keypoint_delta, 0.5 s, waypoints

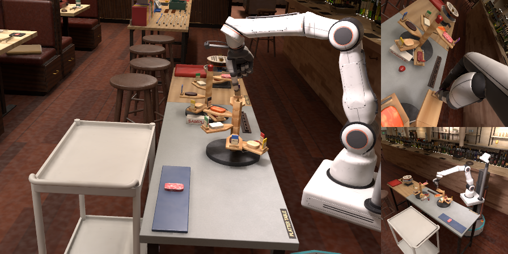R 225 534 1740, 15 99 -8, 20 5 98, 0, tips 21 57 176, 23 76 178, 9 64 90, -14 60 80, -31 59 73. Base. Camera 789, 2 39 92, 100 -5 0

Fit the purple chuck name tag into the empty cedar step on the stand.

R525504484465505520464503520t502517493i503481493m500500500r500500500l501500501 B500500500
